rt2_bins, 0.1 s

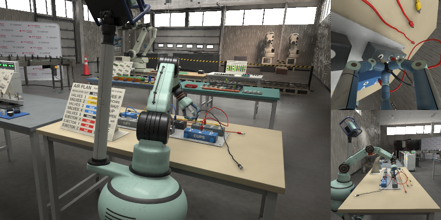R 572 16 89, 2 -66 -75, -2 -75 66, 11, tips 0 -12 132, 13 6 133, -13 6 133. Base. Camera -805 -393 510, 88 40 -25, 42 -91 3

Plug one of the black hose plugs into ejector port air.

0 128 128 128 128 129 128 255 128 128 128 128 128 128 128 128 128 128 128 128
